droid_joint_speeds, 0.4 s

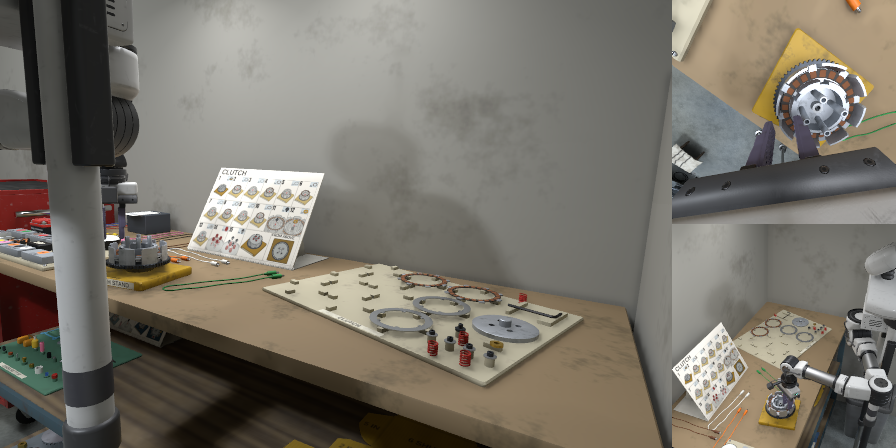R joints -113 88 91 126 92 90 118, 495 298 112, 1 0 -100, 75 -66 1, 27. Torso joints 685. Base. Camera -174 -592 299, 90 42 -14, 43 -90 4

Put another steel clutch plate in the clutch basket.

[0.32, 0.10, -0.14, 0.05, -0.17, 0.07, -0.23, 0.79, 0.000, 0.000, 0.000, 0.000]
